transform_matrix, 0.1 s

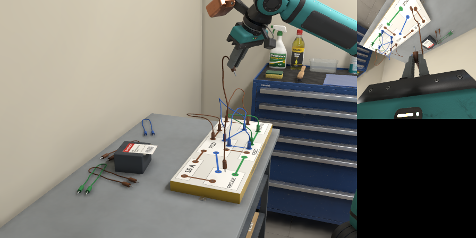R 521 -16 443, 32 -37 -87, 77 64 0, 12. Base. Camera 721 1123 703, -3 -93 -35, -100 4 -1
matrix: -0.560 0.766 0.316 0.521 0.668 0.643 -0.374 -0.016 -0.489 0.002 -0.872 0.443; gripper: 0.012
base: 0.000 0.000 0.000

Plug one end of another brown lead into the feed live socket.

matrix: -0.560 0.766 0.317 0.521 0.668 0.643 -0.374 -0.015 -0.490 0.002 -0.872 0.443; gripper: 0.000
